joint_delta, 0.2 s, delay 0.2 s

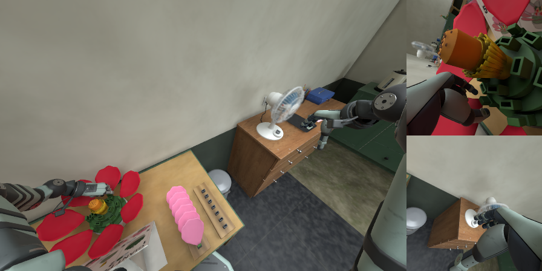R joints 160 -16 -55 114 -55 -20 -5, 454 -330 521, 0 0 -100, 100 0 0, 81, tips 13 -10 103, 18 89 104, 3 90 105, -11 90 102. L joints 111 60 -17 73 -44 -40 -116, 388 491 144, 22 5 -97, -25 97 -1, 20, tips 12 -18 105, 13 -63 106, 6 -37 56, -8 -35 50. Torso joints 840. Base. Camera 135 5 826, 71 2 -71, 3 -100 0

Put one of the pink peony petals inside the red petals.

R500500500499500499501500 L664468373571503479512509t500507500i500495500m499500505r500501504 B500500500
